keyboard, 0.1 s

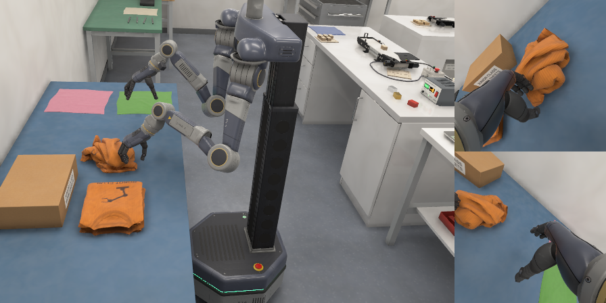R -310 735 1615, 0 100 0, -99 0 -15, 96, tips 15 -12 123, 21 106 124, 4 106 125, -13 107 122, -28 104 102. L -298 879 1360, 0 100 0, 99 0 15, 44, tips 15 -17 124, 21 -76 125, 4 -76 125, -12 -77 122, -28 -79 109. Base. Camera 1727, 4 52 85, 100 -7 0

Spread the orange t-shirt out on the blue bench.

L> f3 x1
